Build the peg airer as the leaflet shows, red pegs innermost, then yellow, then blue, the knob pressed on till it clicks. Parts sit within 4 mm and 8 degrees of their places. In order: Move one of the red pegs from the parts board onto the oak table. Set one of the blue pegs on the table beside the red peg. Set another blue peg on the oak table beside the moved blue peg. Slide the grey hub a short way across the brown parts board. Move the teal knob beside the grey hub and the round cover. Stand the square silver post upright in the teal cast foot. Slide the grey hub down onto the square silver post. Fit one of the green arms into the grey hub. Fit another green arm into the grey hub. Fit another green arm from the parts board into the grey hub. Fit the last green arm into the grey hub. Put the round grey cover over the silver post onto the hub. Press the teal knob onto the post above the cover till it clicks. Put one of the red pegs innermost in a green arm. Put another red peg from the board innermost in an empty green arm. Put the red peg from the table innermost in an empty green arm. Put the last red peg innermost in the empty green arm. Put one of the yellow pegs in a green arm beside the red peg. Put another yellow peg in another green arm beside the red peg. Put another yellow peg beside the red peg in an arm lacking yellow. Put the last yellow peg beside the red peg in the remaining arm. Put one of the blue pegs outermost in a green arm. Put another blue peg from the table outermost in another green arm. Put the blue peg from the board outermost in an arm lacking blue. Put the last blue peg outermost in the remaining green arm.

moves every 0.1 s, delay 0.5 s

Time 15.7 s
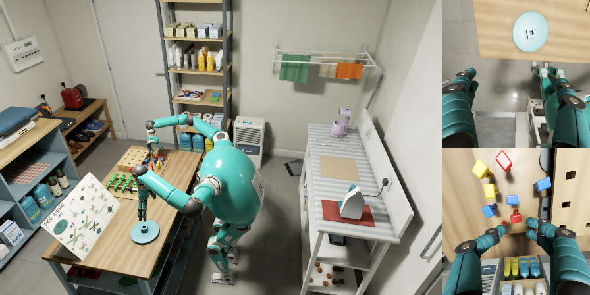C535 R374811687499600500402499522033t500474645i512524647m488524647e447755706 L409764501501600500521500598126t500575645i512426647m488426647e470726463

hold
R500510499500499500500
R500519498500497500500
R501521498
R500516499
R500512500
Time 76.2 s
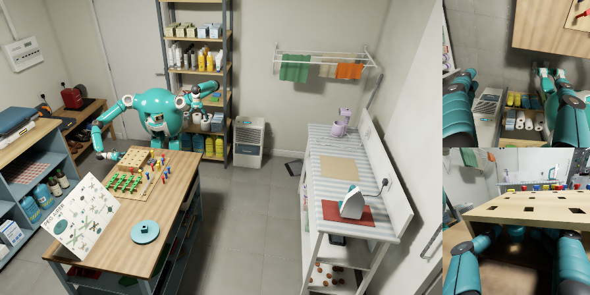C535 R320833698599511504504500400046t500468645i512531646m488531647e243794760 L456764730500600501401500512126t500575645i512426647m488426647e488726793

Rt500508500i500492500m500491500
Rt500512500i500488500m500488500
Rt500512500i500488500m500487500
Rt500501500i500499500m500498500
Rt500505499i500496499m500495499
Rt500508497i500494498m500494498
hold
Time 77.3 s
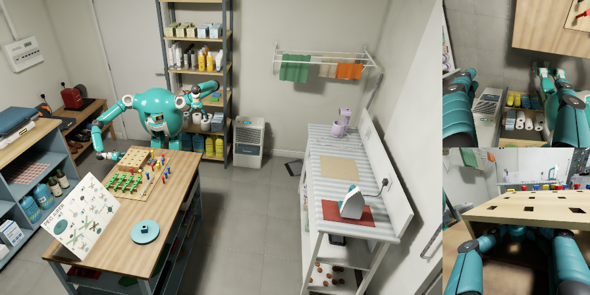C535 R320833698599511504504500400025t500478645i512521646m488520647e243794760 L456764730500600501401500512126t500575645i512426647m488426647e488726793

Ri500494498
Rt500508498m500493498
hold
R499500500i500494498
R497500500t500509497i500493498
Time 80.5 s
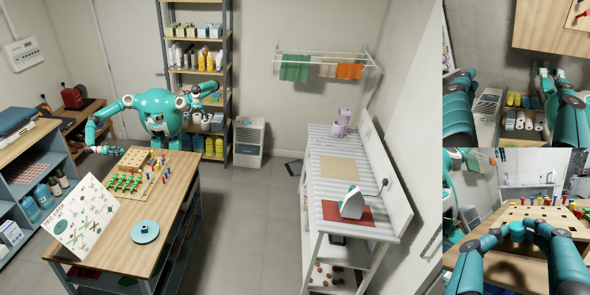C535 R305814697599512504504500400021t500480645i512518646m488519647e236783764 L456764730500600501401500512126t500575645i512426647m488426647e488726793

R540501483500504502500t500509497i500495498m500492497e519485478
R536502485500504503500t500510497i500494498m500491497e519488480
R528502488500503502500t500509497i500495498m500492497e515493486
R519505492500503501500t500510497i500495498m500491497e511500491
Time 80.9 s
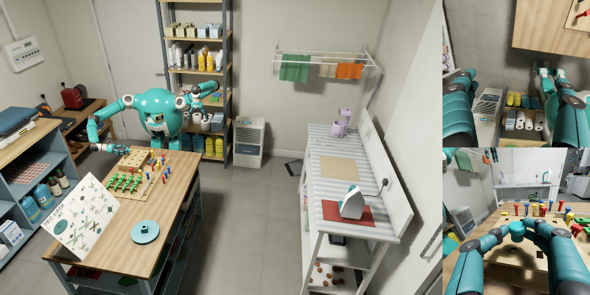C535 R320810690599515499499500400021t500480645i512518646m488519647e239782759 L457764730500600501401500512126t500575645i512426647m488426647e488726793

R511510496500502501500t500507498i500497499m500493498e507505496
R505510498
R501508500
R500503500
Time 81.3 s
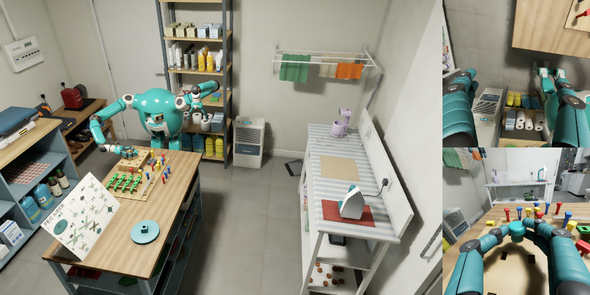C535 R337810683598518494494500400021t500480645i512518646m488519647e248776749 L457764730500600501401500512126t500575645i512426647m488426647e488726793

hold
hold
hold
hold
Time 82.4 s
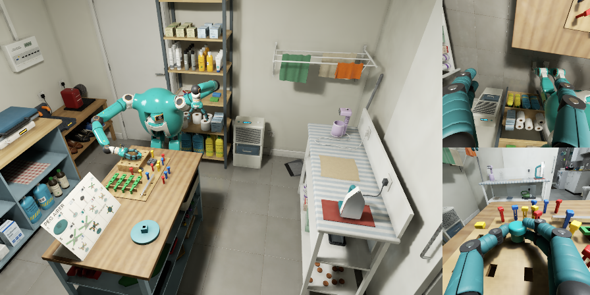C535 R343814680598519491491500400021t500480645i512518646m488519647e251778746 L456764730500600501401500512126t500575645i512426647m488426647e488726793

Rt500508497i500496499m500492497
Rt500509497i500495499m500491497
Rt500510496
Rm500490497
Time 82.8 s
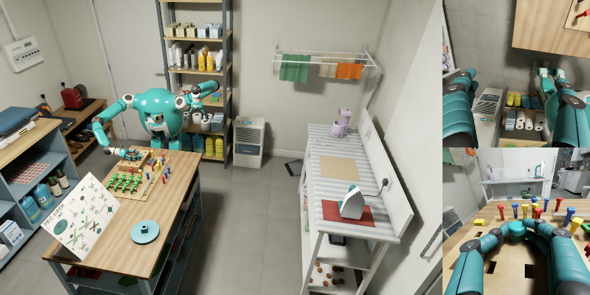C535 R343816680598519491491500400021t500480645i512518646m488519647e252779746 L456764730500600501401500512126t500575645i512426647m488426647e488726793

hold
hold
R500503500500500502500
R500502500501500504500
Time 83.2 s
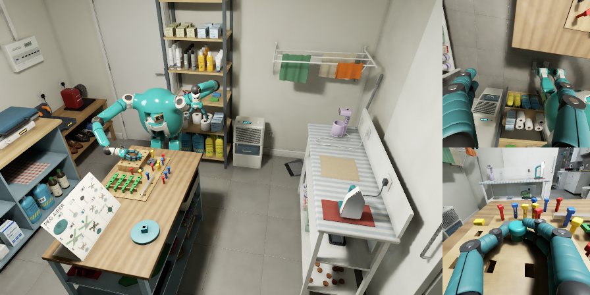C535 R343817680598519491491500400021t500480645i512518646m488519647e252780747 L456764730500600501401500512126t500575645i512426647m488426647e488726793

R500502500501500505500
hold
R500503500500500502500
hold
hold
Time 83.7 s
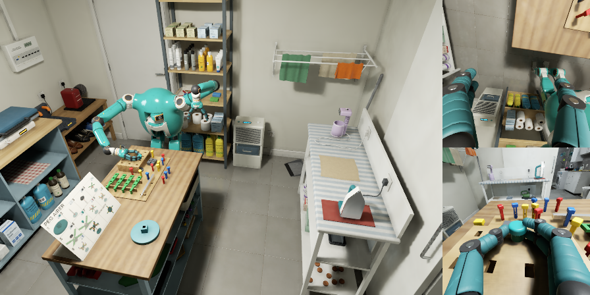C535 R343817680598519491491499400021t500481645i512518646m488519647e252779747 L456764730500600501401500512126t500575645i512426647m488426647e488726793

R500502500t500505498i500497499m500495498
Rt500499500i500499500m500499500
R500501500t500499500i500502500m500502500
Rt500498500i500503500m500503500
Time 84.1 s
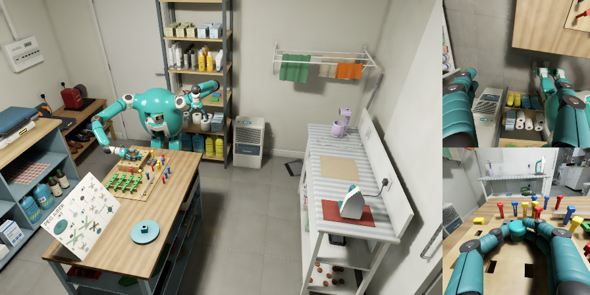C535 R343816680597523491491500400021t500481645i512518646m488519647e252777746 L456764730500600501401500512126t500575645i512426647m488426647e488726793

R500500501t500497500i500505500m500504500
Rt500491500i500509500m500509499
R498500500t500490500i500512500m500512499
R496499500i500512500m500512499
R491495500i500508500m500505500
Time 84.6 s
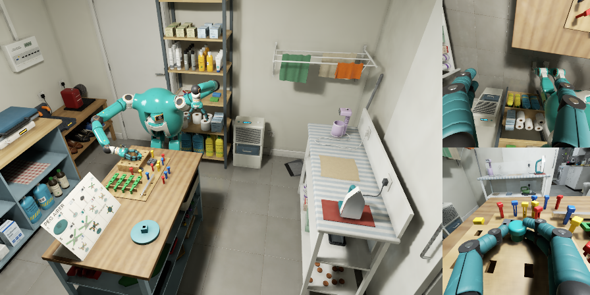C535 R343816680597524491491500400024t500479645i512519646m488520647e252777746 L456764730500600501401500512126t500575645i512426647m488426647e488726793

R486490501i500501500m500500501
R483481501m500498500
R482472501m500498500e490474506
R484463501e491465505
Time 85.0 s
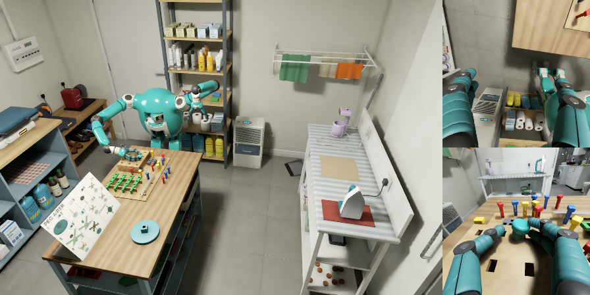C535 R342816680597524491491500400042t500470645i512529646m488530646e251777746 L457764730500600501401500512126t500575645i512426647m488426647e488726793

R487459501498499500500i500499500e494464505
R491473503488492502500e499478502
R495487504476485504500
R497499505470482504500
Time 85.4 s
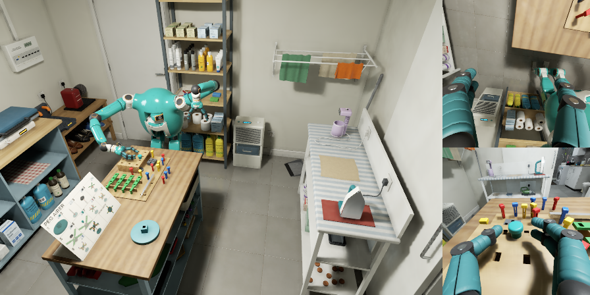C535 R336810681597524491491500400047t500468645i512532646m488532647e248773748 L456764730500600501401500512126t500575645i512426647m488426647e488726793

R497497504469482503500
R496498505469481503500
R497497505469480502500
R497498505469480501500
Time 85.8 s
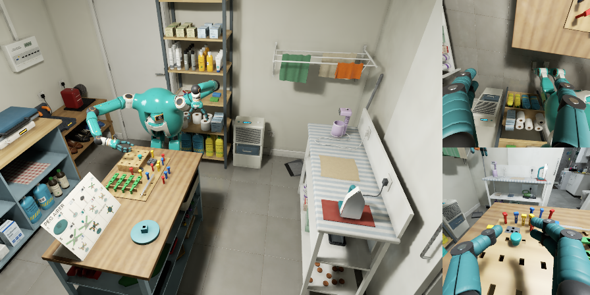C535 R331797682597525495499487401046t500468645i512532646m488532647e246760750 L457764730500600501401500512126t500575645i512426647m488426647e488726793

R498498505470480501500
R497497505471480500500
R497497505471479500500
R498498505471479499500
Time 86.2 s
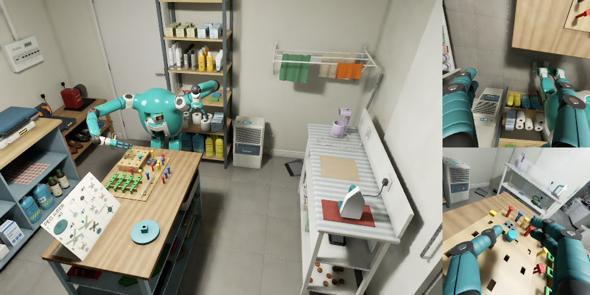C535 R330796685594532509526445421046t500468645i512531646m488532647e248761748 L456764730500600501401500512126t500575645i512426647m488426647e488726793

R498497505472478498500
R497498505472478498500
R497497506472477498500
R497497506473477498500
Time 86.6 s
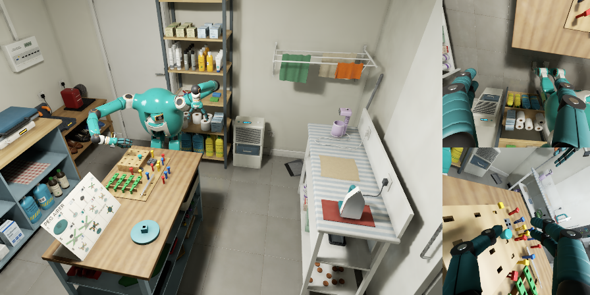C535 R328795687589540520545419463046t500468645i512531646m488532647e251762745 L456764730500600501401500512126t500575645i512426647m488426647e488726793

R498497506474476497500
R498497505474475497500
R498497505474475497500
R497497506475475497500
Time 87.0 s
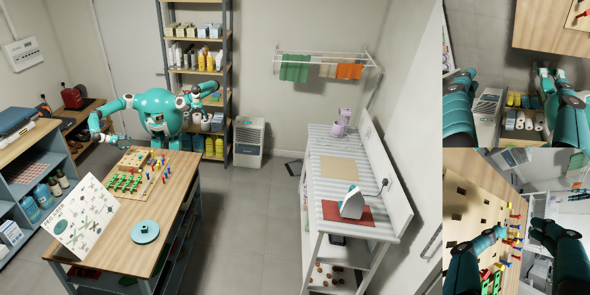C535 R327794690582550529547413515046t500468645i512531646m488532647e254762743 L456764730500600501401500512126t500575645i512426647m488426647e488726793

R497498506476474497500e503491500
R498498506477473496500
R498497506478473496500
R498498506478473497500
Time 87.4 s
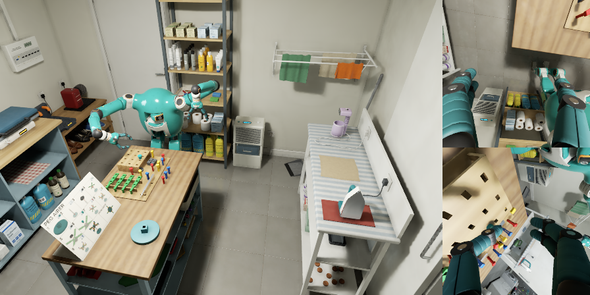C535 R326793692572560535530427562046t500468645i512531646m488532647e257760741 L456764730500600501401500512126t500575645i512426647m488426647e488726793

R497497506478473497500
R497497507479472497500
R498497506480471498500
R498497506481471498500
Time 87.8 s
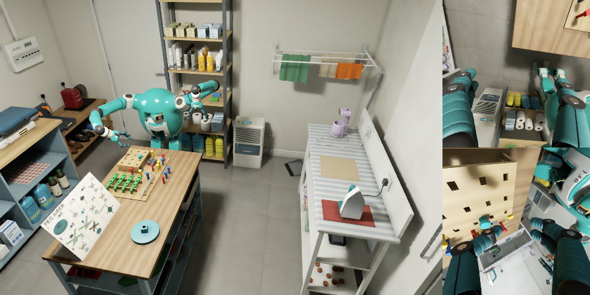C535 R324793695560570538497454589046t500468645i512531646m488532647e258757741 L457764730500600501401500512126t500575645i512426647m488426647e488726793

R498497506482471498500
R497498506482470498500
R497497507483470499500
R497497507484470500500e498491503
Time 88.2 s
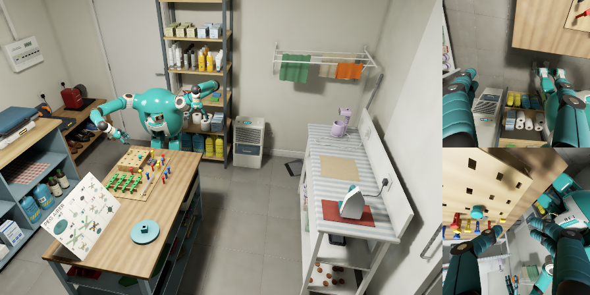C535 R323792698548580536458485590046t500468645i512531646m488532647e258756741 L456764730500600501401500512126t500575645i512426647m488426647e488726793

R498497507485470500500
R498498507485470501500
R498499507486469501500
R498497506487469502500
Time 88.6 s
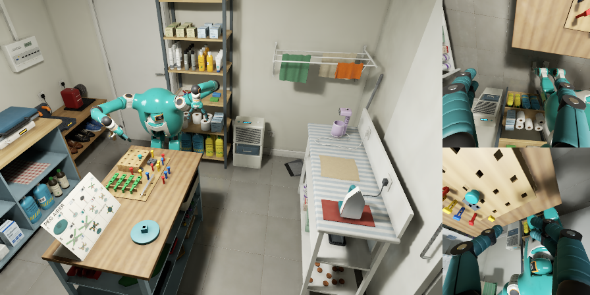C535 R322791700534589531423508564046t500468645i512531646m488532647e258754741 L456764730500600501401500512126t500575645i512426647m488426647e488726793

R497497506488470503500
R497497507488469504500
R497498507488469504500
R498498507489470505500
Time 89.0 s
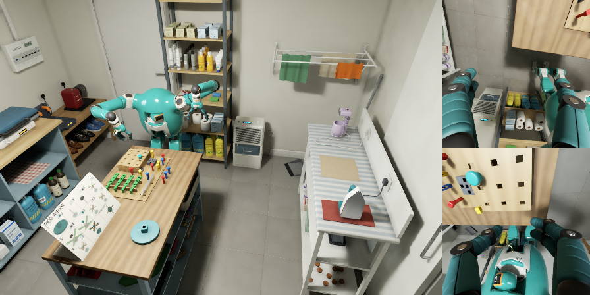C535 R320790703521595521404517521046t500468645i512531646m488532647e257751742 L457764730500600501401500512126t500575645i512426647m488426647e488726793

R498498507491472506500
R499499504494482504500
hold
R500500500
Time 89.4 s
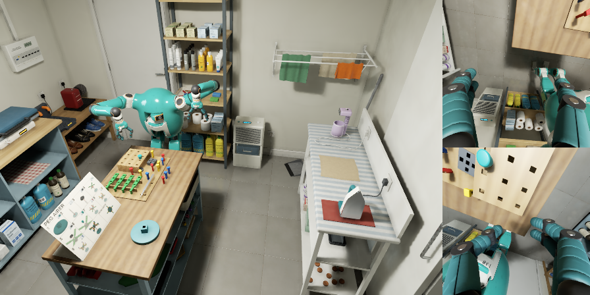C535 R319789706508599510404511472046t500468645i512531646m488532647e256750743 L457764730500600501401500512126t500575645i512426647m488426647e488726793

hold
hold
hold
B500502499
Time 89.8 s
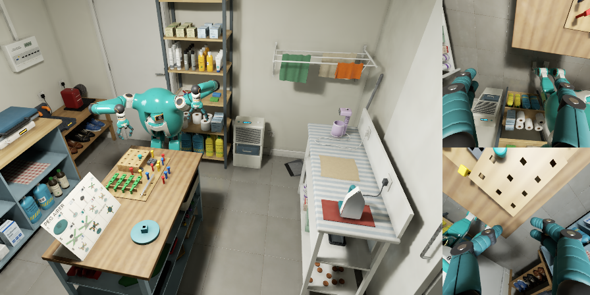C535 R318788707500600499418499443046t500468645i512531646m488532647e256749744 L457764730500600501401500512126t500575645i512426647m488426647e488726793

B499504498
B498506496
B498508495
B498509494
B498511493
B497513491
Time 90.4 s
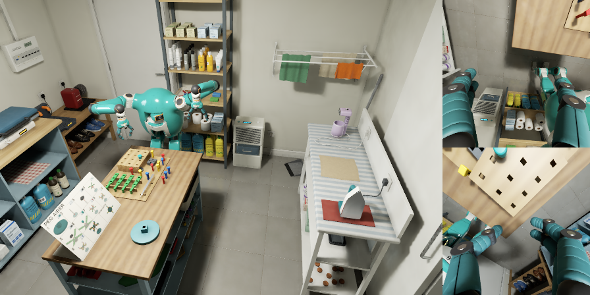C535 R318788708500600500418500443046t500468645i512531646m488532647e256749744 L456764729500600501401500512126t500575645i512426647m488426647e489726793

B497515490
B497517489
R500500500 B496519489
B495520487
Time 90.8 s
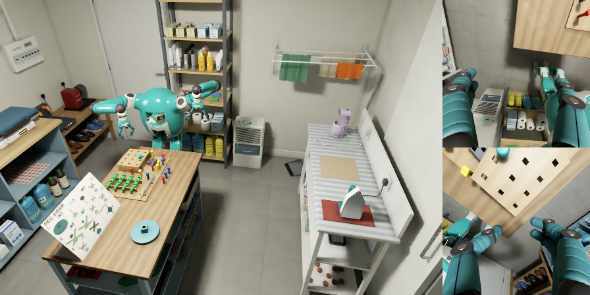C535 R320788709500600500417500444046t500468645i512531646m488532647e258749746 L459764729500600501401500513126t500575645i512426647m488426647e491726792

B495522486
B495524485
B495525484
B495526483
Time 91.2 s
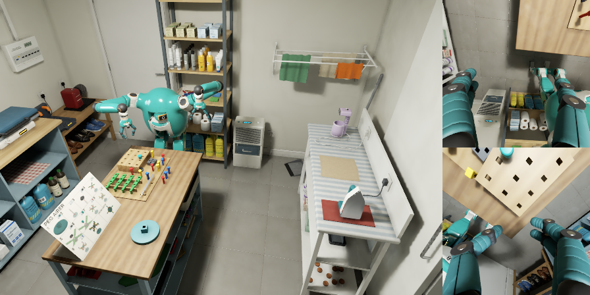C535 R323788710500600500415500447046t500468645i512531646m488532647e262749750 L462764726500600501401500516126t500575645i512426647m488426647e497726788

B495528482
B494529481
B493531480
B493532480
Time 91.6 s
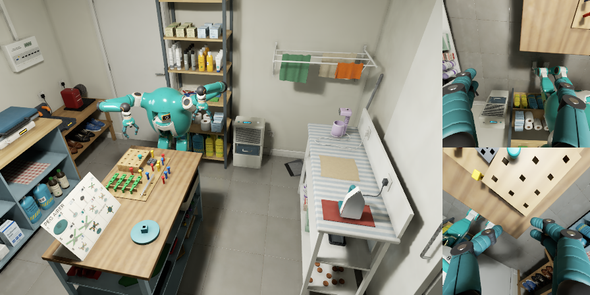C535 R328788713500600500413500450046t500468645i512531646m488532647e269749755 L468764723500600501402500520126t500575645i512426647m488426647e505726784

B493534479
B493534478
B493536477
B493536477
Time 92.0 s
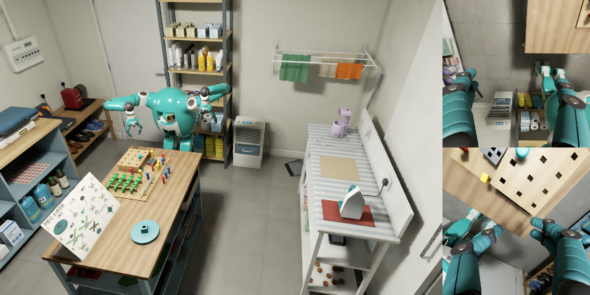C535 R334788716500600500411500455046t500468645i512531646m488532647e278749761 L474764718500600501403500525126t500575645i512426647m488426647e515726777

B493537476
B493538476
B492539475
B492540475
